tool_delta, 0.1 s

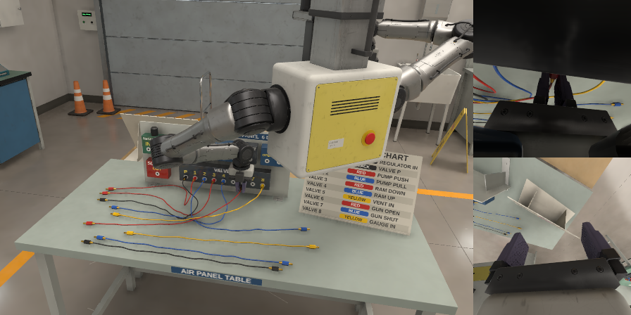R 500 302 1433, 0 100 0, 91 0 42, 94. L 37 746 1290, 1 100 7, 98 0 -19, 13. Base. Camera 828, 1 43 90, 100 -3 0

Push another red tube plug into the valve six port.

R500500500 L501501501500500499487 B500500500
